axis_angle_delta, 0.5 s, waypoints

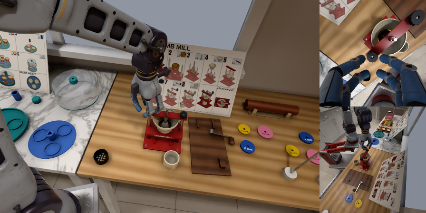R 549 -326 204, 0 -1 -100, -88 -48 0, 30, tips 18 -23 147, 18 23 146, -18 15 145, -18 -15 144. Base. Camera 126 -239 708, 63 -20 -75, -23 -97 7

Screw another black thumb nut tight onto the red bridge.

position: -0.9 -1.6 0.0; rotation: 0.00 0.01 1.00 65.9; gripper: 2.9; thumb: 0.0 0.0 0.0; index: 0.0 0.0 0.1; middle: 0.0 0.7 0.2; ring: 0.0 -0.7 0.2
base: 0.0 0.0 0.0
